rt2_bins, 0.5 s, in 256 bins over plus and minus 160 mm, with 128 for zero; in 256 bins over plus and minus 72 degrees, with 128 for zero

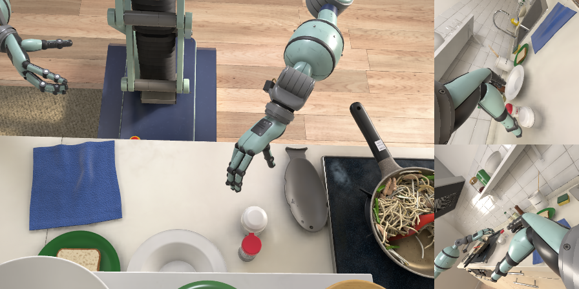R 494 -155 228, -3 98 -19, 100 5 8, 96, tips 15 -12 123, 21 106 124, 4 106 125, -13 107 122. L 724 274 159, 53 8 -84, -50 83 -23, 96, tips 15 12 123, 21 -106 124, 4 -106 125, -13 -107 122. Camera 1122 124 1112, -44 7 -90, 0 100 7

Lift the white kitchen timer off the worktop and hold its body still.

0 128 128 128 128 128 128 0 128 128 128 128 128 128 128 128 128 128 128 128 146 127 97 150 132 113 0 128 128 128 128 128 128 128 128 128 128 128 128
